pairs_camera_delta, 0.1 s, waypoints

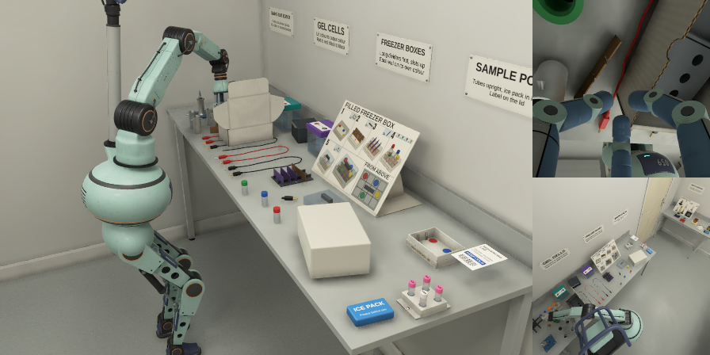R -196 -309 2318, 10 98 18, 23 16 -96, 17, tips 0 -17 146, 15 8 147, -14 9 147. Base. Camera 813, -4 -90 -43

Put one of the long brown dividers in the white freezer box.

position x=+5 y=+15 z=+15 rotation rx=-6.6 ry=+6.9 rz=+2.5 grip=-1 thumb thumb_x=+0 thumb_y=+1 thumb_z=+0 index index_x=+0 index_y=+0 index_z=+0 middle middle_x=+0 middle_y=+0 middle_z=+0 | base forward=+0 left=+0 turn_left=+0.0
